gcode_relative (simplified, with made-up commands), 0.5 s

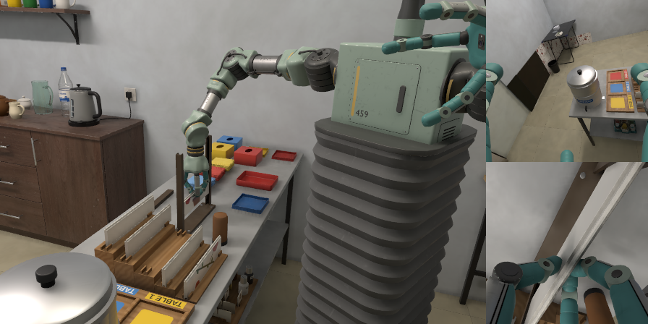R 231 -585 111, 0 2 -100, -47 88 2, 3, tips 0 -14 145, 6 5 143, -3 5 144. L 422 210 656, 74 -61 -29, -59 -79 15, 142, tips 0 82 147, 71 -41 147, -71 -41 147. Base. Camera 957 450 694, -64 -69 -34, -75 66 4

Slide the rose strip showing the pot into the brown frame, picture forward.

T1 G91 G1 X0.1 Y-0.2 Z-34.8 A0.0 B0.0 C0.0 S47.7
